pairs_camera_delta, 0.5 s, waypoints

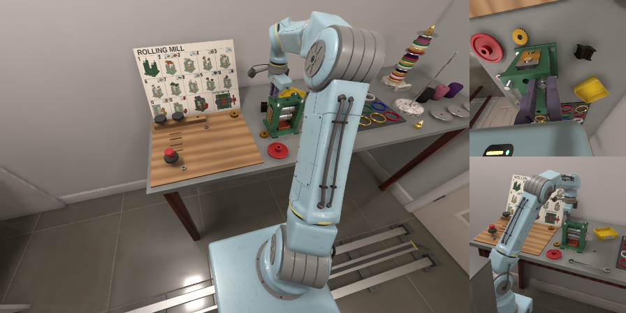R 151 -253 713, -1 63 78, -33 -74 59, 16. Base. Camera 557, 0 -63 -78

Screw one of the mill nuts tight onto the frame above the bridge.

position x=+8 y=+1 z=-1 rotation rx=-0.3 ry=+38.7 rz=+48.1 grip=-16
